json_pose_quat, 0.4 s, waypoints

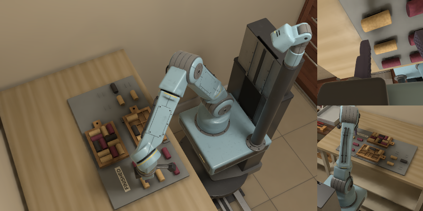R 492 213 82, 0 -1 -100, -15 -99 1, 57. Camera 703 745 1408, -25 -50 -83, -90 43 0
{"arm": {"position": [0.492, 0.213, 0.082], "rotation": [0.004, 0.997, -0.073, 0.000], "gripper": 0.057}}

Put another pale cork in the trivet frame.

{"arm": {"position": [0.494, 0.227, 0.073], "rotation": [0.003, 1.000, -0.005, 0.001]}}
